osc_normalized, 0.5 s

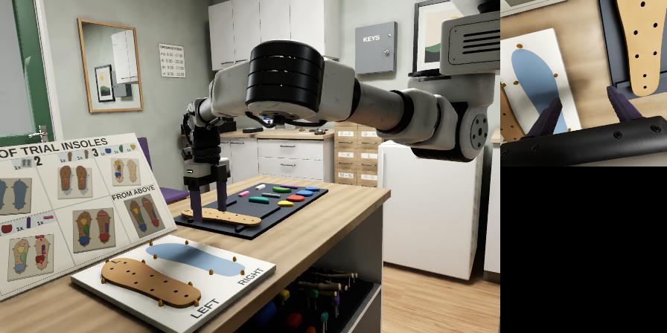R 699 156 84, 0 0 -100, 4 -100 0, 76. Base. Camera 137 709 327, 61 -77 -18, -79 -61 -5

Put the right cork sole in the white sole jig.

[0.222, -0.617, -0.078, -0.004, 0.001, 0.030, -0.38, 0.000, 0.000, 0.000]
